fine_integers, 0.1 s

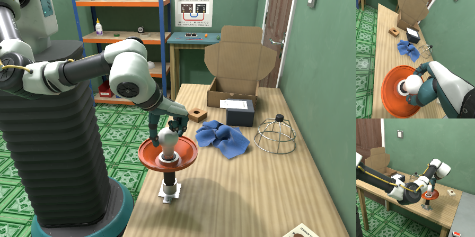R 495 -489 200, 0 -1 -100, 77 64 -1, 59, tips 15 10 125, 23 84 126, 7 84 126, -10 40 65, -21 39 59. Base. Camera 496 -1055 574, 4 87 -49, 100 -6 -1
49524,-48905,19955,13330,28444,-148,5886,1500,979,12456,2338,8373,12556,663,8357,12552,-968,4045,6458,-2134,3867,5945,0,0,0

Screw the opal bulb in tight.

49600,-48829,19936,10025,29775,-137,4303,1500,2179,12456,2338,7173,12556,663,7157,12552,-970,4049,6602,-2099,3858,5943,20,-13,3
